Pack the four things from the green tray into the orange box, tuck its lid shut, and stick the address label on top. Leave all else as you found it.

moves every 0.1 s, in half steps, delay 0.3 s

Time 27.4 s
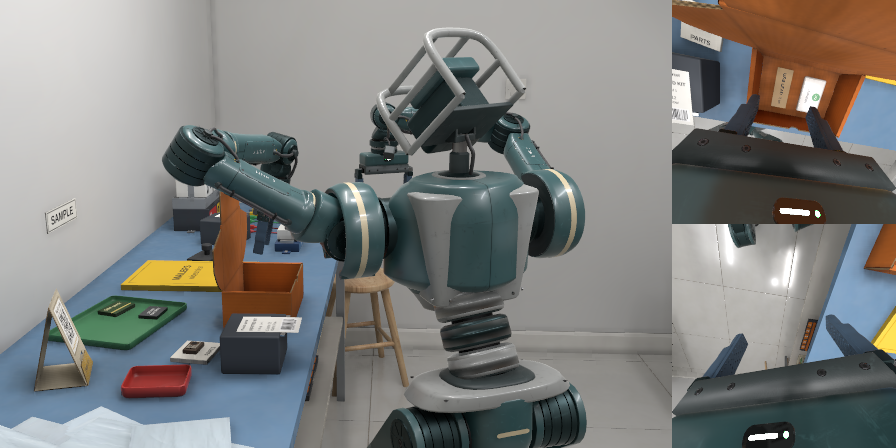C514 R529598688501600500405500469110e604554689 L460604631479598502509500600066e440546562

L494396505500504498506
L465414511500506498500
L433438518498508498500e503490514
L408466525498510498500e503492512
L398488526500510498500e493502515
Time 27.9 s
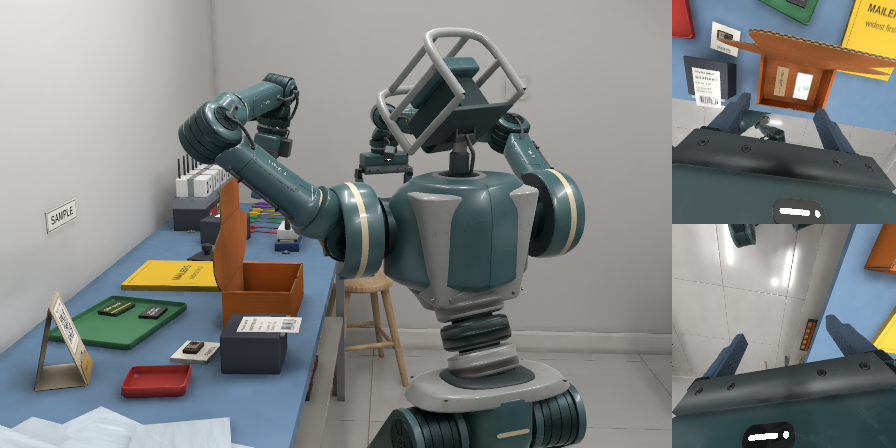C514 R529598688501600500405500469110e604554689 L460574631481598503512500599090e448536560

L392500524500510498500e482512520
L392508524500508500500
L396522524500508500500
L399536520500508500500
L407556515500508500500
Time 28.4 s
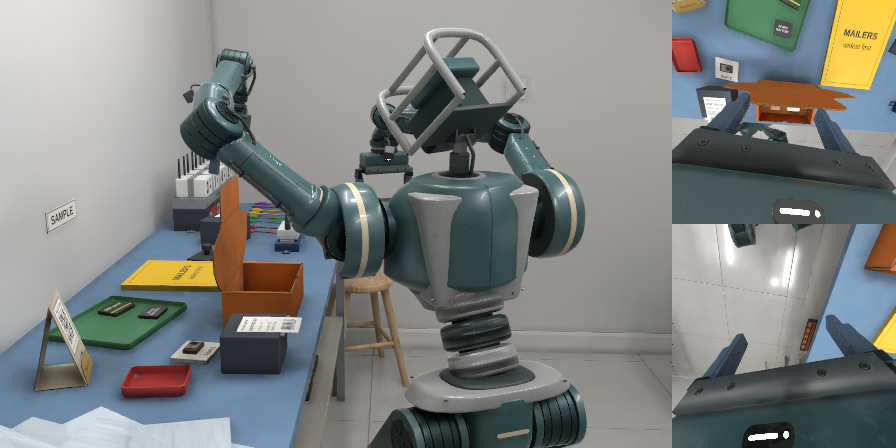C514 R529598688501600500405500469110e604554689 L437565637485599503521500598090e447536565

L417572512500506500500
L428584507500506500500
L436590504500506500500
L440592504500504500500
L442590504500504500500
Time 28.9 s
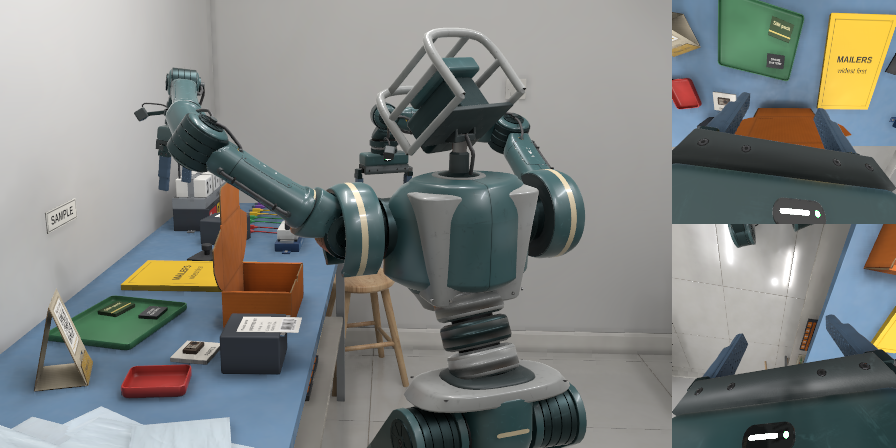C514 R529598688500600500405500469110e604554689 L411577641486599504528500596090e440543571

L442592504500504500500
L442590504500504500500
L442590504500504500500
L442588504500504500500e482536526
L446586503500504500500e485534530
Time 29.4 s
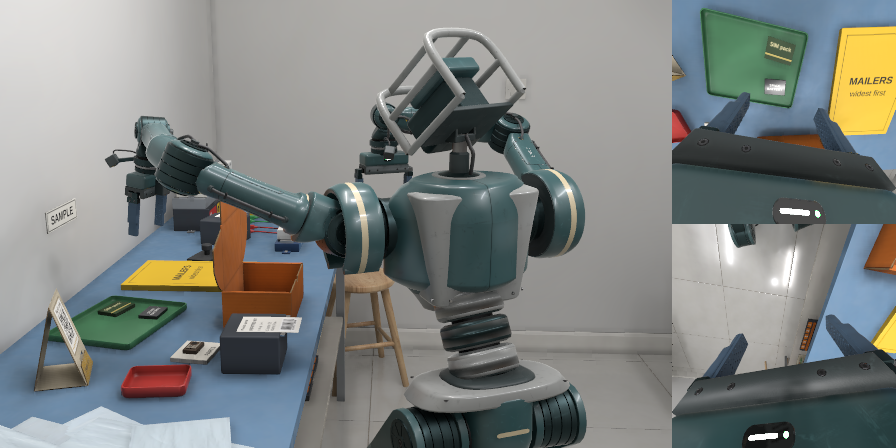C514 R529598688501600500405500469110e604554689 L394602642488599504532500595090e433555573

L450578505500504500500
L462558506
L478534504502502500500
L490514501
hold
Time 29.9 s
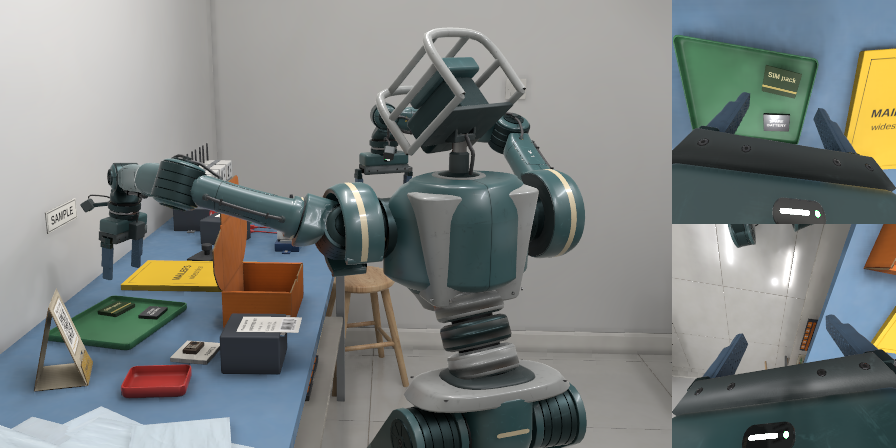C514 R529599688501600500405500469110e604554689 L379626643489599504536501593090e429563581

hold
hold
L500510500
L498524498500500500497
L498542496500498500500
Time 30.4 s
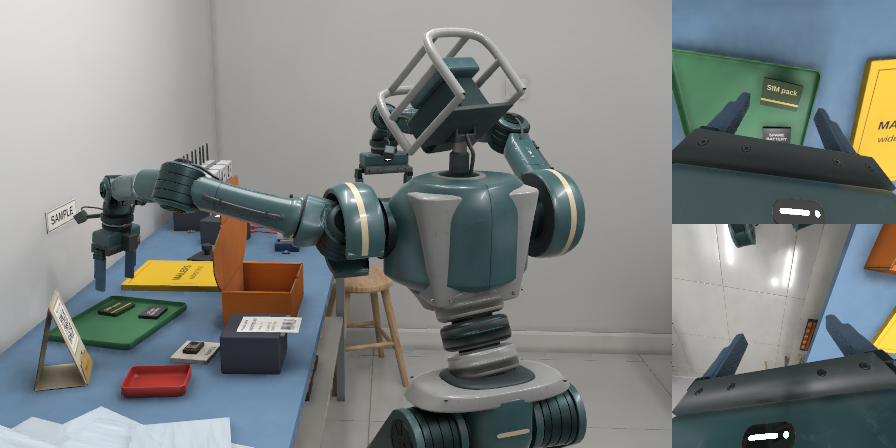C514 R529598688501600500405500469110e604554689 L376631643489599505536500593090e428565583

L497554494
L498552496
L500542498
L500530500
L500522500
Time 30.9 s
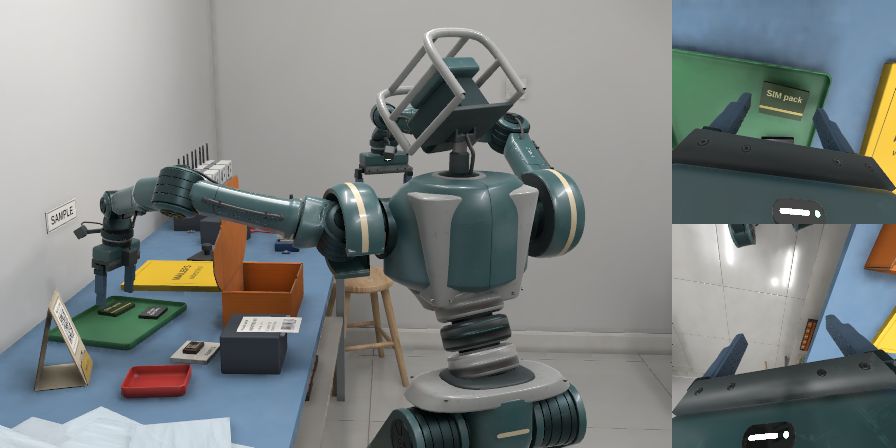C514 R529598688501600500405500469110e604554689 L375641643489599504535500594087e428567584

L500512500
hold
hold
L500508500498500500480
hold
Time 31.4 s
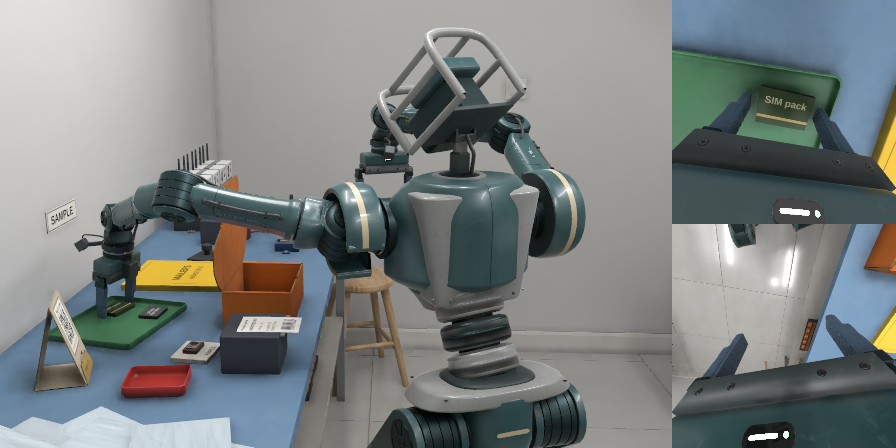C514 R529598688500600500405500469110e604554689 L375646642488599505535499594087e427569585

hold
hold
L499508494498500500496
hold
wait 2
L500492496498498498505
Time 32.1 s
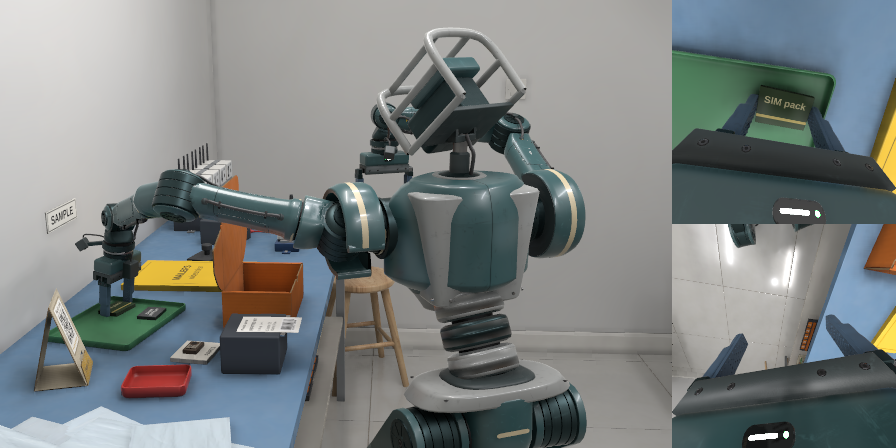C514 R529598688500600500405500469110e604554689 L375646643488599505536499593069e427569586

L500472496
L506438499
L516412498
L532406497500498500500
L546406496500496500500e508480459
L556406495498496500500e508482461
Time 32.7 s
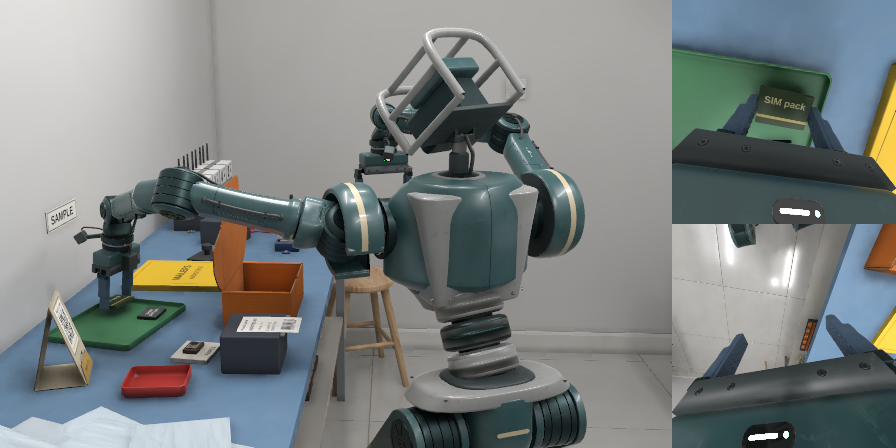C514 R529599688501600500405500469110e604554689 L376640643489599504535500594068e428567584

L558408496498496500500
L558408498500496500500
L558408496500496498500
L560408496500496498500
L560410498498496498500
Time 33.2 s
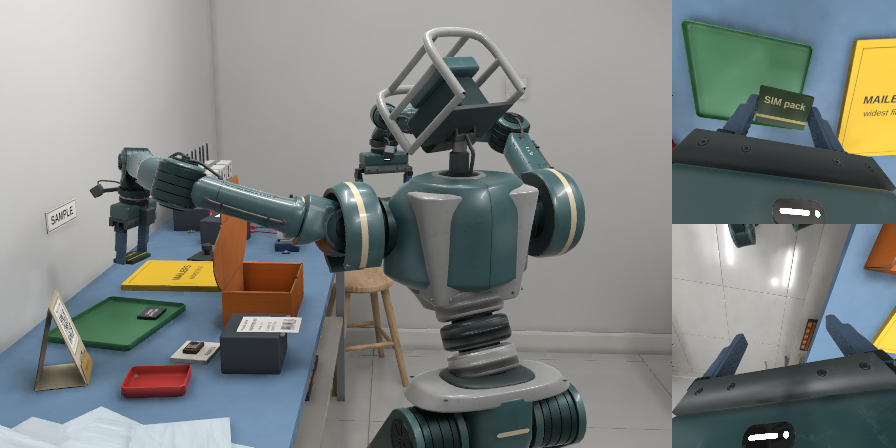C514 R529598688501600500405500469110e604554689 L388614642488599504532500595068e430561574

L558410498498496500500
L558408500500496500500
L562412500500496498500
L571420503500494498500
L581434508500494500500e538446502
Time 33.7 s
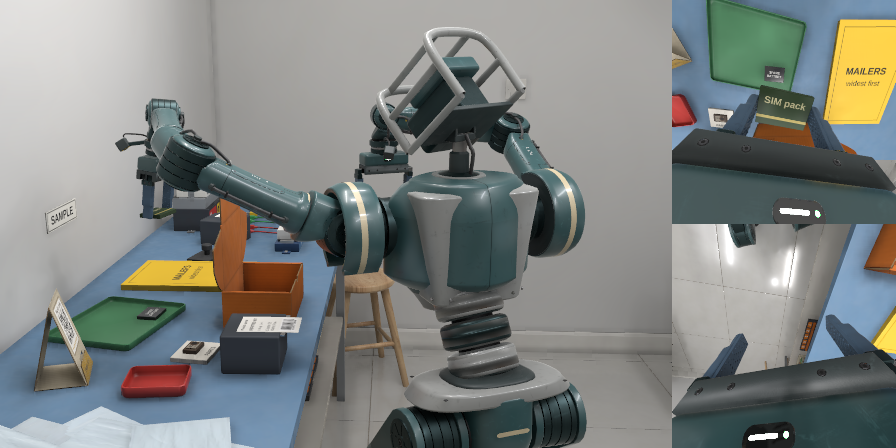C514 R529599688501600500405500469110e604554689 L404588641488599503529500596068e435550571

L591448511500494500500e542446502
L600470517500492498500e537458505
L604486520500490498500e529468509
L607496524500490498500e523474514
L607502524500492498500
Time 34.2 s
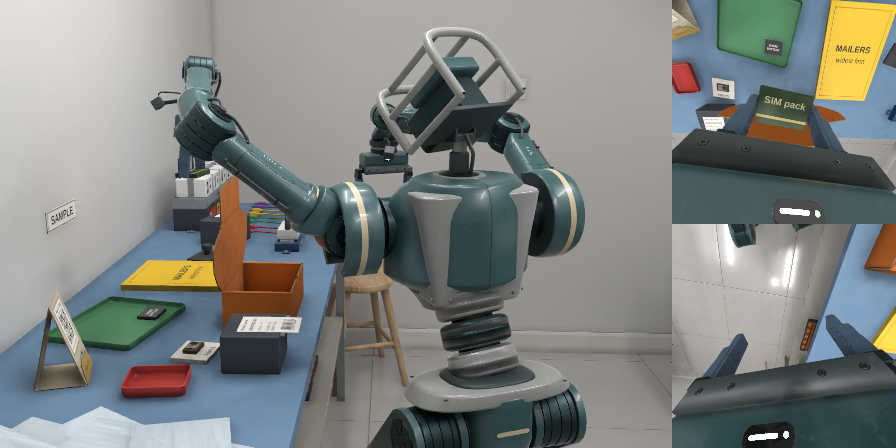C514 R529598688501600500405500469110e604554689 L425568642488599503524500597068e445536571

L601516525502492498500
L593534523502492500500e504492526
L564564516500494500500e478516524
L531594509500494498500
L508608503
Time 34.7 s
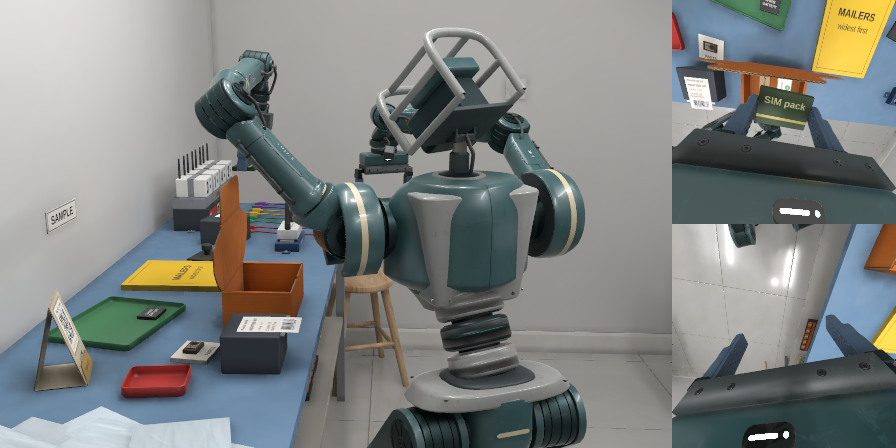C514 R529598688501600500405500469110e604554689 L454567648488599502515500599068e453528575

L496608500502496498500
L492608499
L492606499500498500500
L494602499500496500500
L496594498
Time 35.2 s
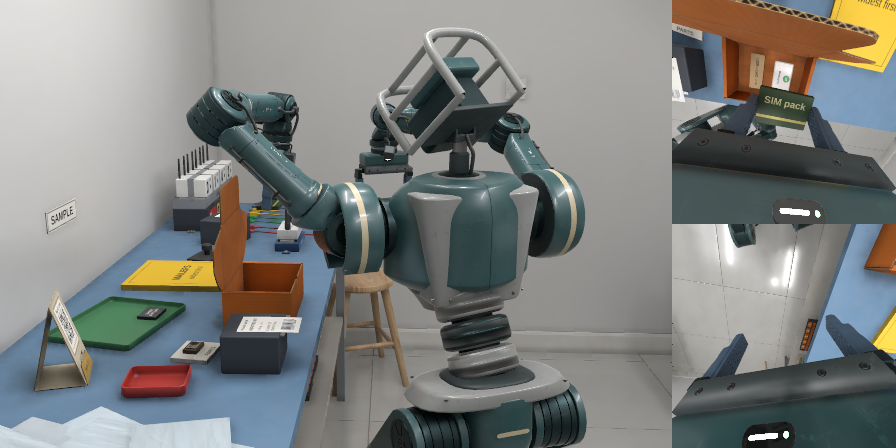C514 R529598688501600500405500469110e604554689 L463591651488599501510500600068e447533580

L496570498
L496544500
L498520500
L500504500500498500500
hold
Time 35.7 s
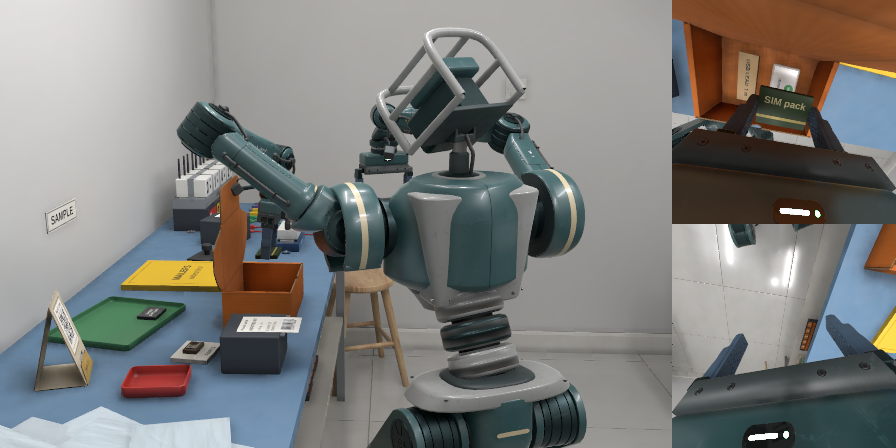C514 R529598688501600500405500469110e604554689 L461617651488599501508500600068e442539585

hold
L500510500
L500524500
L500544500
L500560500
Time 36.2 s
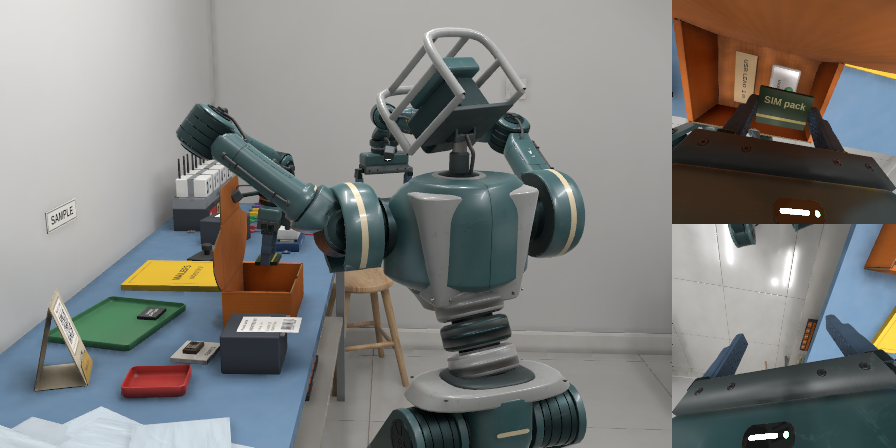C514 R529598688501600500405500469110e604554689 L461620651488599501507500600068e441539586

L500566498
L500562498
L500548500
L502532500
L502522500
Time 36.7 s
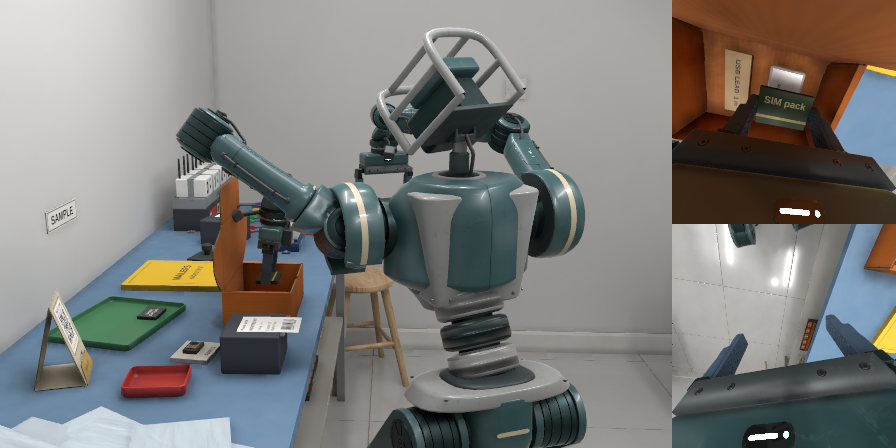C514 R529598688501600500405500469110e604554689 L461632651488599500507500600068e440542592

L500518500500502500513
L498510500
hold
L500500500
hold
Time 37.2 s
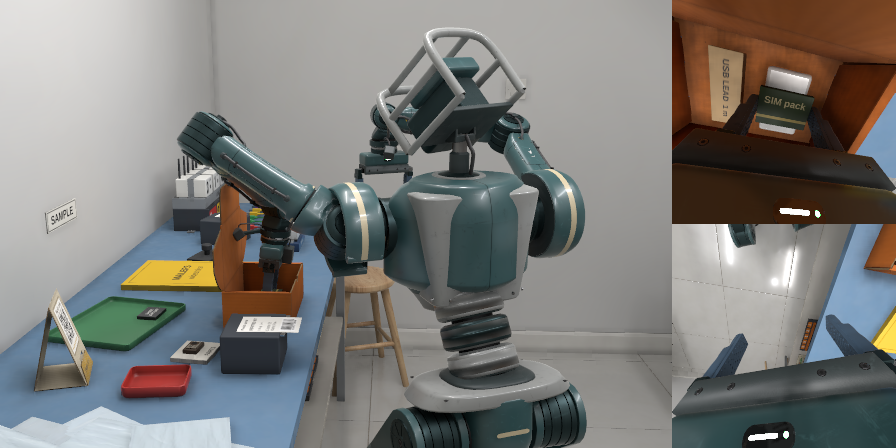C514 R529598688501600500405500469110e604554689 L461642651488599501507500600072e439544597

hold
L500486500
L500466500
L500438500
L500416500
L500402502
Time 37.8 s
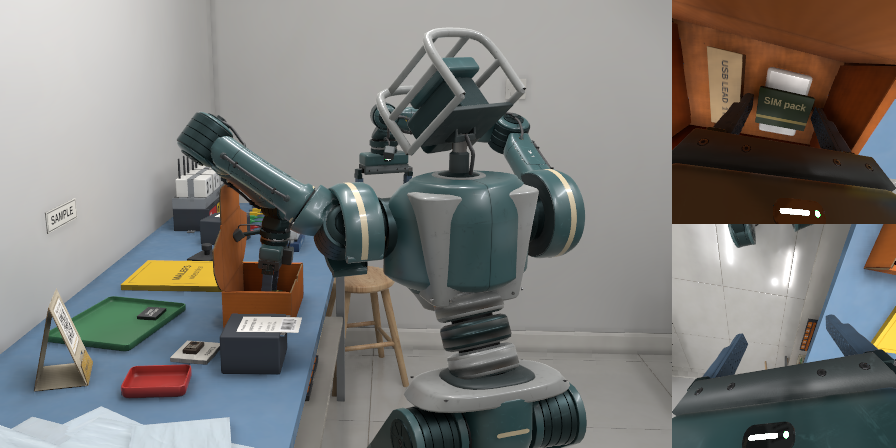C514 R529599688501600500405500469110e604554689 L461641651488599501507500600081e439544596

L502396502
L504394502
L504396502500500500497
L504396502500500500497
L506394501
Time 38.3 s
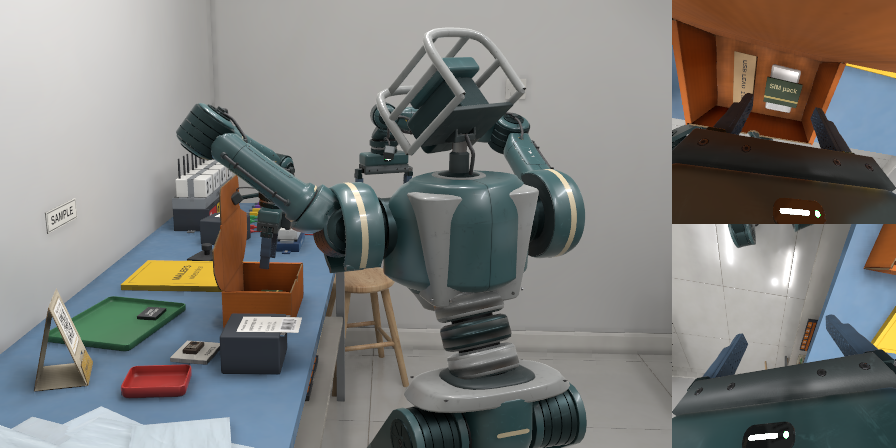C514 R529598688501600500405500469110e604554689 L461618651488599501508500600081e442539585

L508394501
L506396501498502502500
L496398498
L481404494500502500500
L451428487
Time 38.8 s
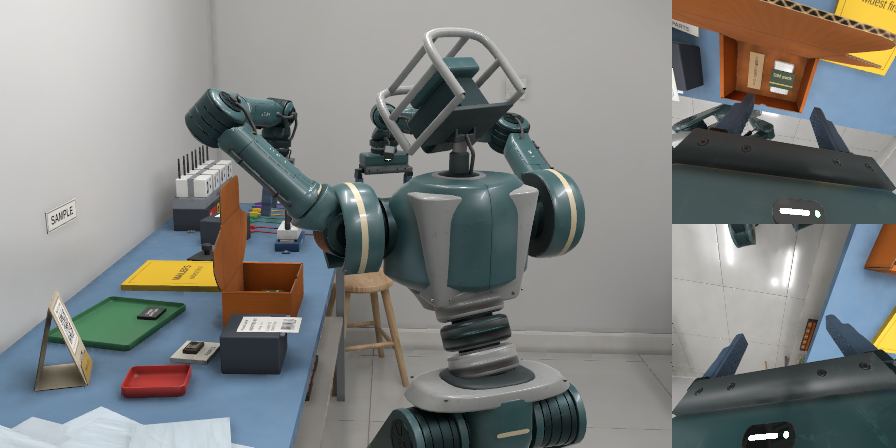C514 R529598688501600500405500469110e604554689 L463588651488599501508500600078e448532579

L419458478500504500500
L401482473500504500500
L397496472
L395504472500502502500e482524476
L395510472500504502500e494512476
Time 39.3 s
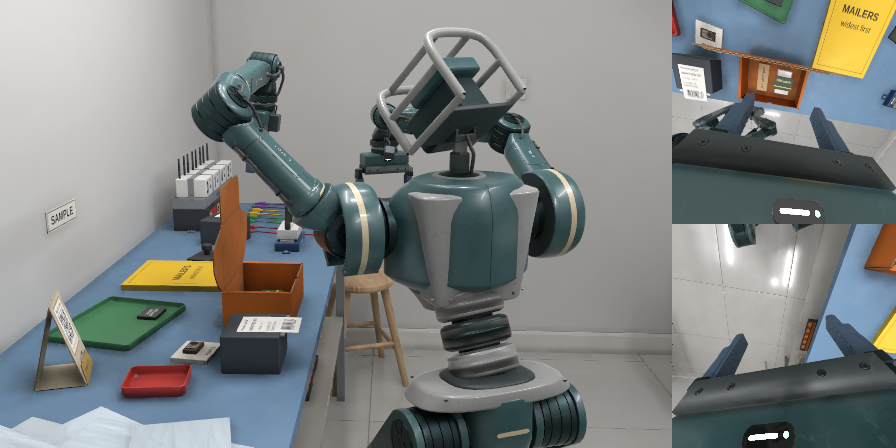C514 R529598688500600500405500469110e604554689 L453566647488599501511500599078e449531575

L401526473500504502500e492514481
L410548479
L424572485498502502500
L441588492498504502500
L455596494
